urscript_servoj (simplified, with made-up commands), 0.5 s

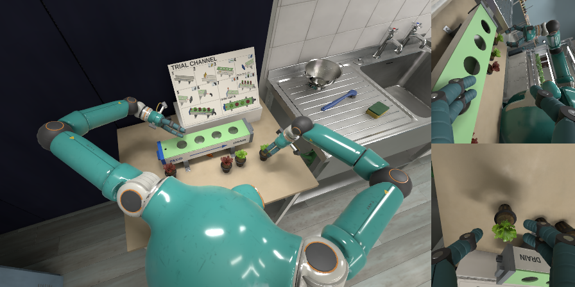R joints 89 48 -75 99 -92 66 93, 488 -35 122, 13 30 -95, -92 39 0, 62, tips 0 -40 146, 12 39 147, -12 38 146. L joints -37 102 24 103 -8 66 -130, 329 340 218, 15 -90 -40, -35 -43 83, 83, tips 0 51 146, 12 -49 147, -12 -49 147. Torso joints 480. Base. Camera -119 -67 933, 51 28 -81, 45 -89 -2
right: servoj([1.5512, 0.8423, -1.3125, 1.7337, -1.6024, 1.1519, 1.6168])
right: rq_move(130)
right: set_thumb([0.000, -0.040, 0.146])
right: set_index([0.012, 0.039, 0.147])
right: set_middle([-0.012, 0.038, 0.146])
left: servoj([-0.6413, 1.7739, 0.4184, 1.7983, -0.1395, 1.1595, -2.2765])
left: rq_move(88)
left: set_thumb([0.000, 0.051, 0.146])
left: set_index([0.012, -0.049, 0.147])
left: set_middle([-0.012, -0.049, 0.147])
set_torso([0.480])
set_base([0.000, 0.000, 0.0000])

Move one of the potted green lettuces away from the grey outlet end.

right: servoj([1.5169, 0.7739, -1.3359, 1.6726, -1.6402, 1.1167, 1.6053])
right: rq_move(126)
right: set_thumb([0.000, -0.041, 0.146])
right: set_index([0.012, 0.040, 0.146])
right: set_middle([-0.012, 0.040, 0.146])
left: servoj([-0.6415, 1.7733, 0.4194, 1.7986, -0.1403, 1.1596, -2.2758])
left: rq_move(87)
left: set_index([0.012, -0.050, 0.147])
left: set_middle([-0.012, -0.050, 0.146])
set_base([0.000, 0.000, -0.0001])
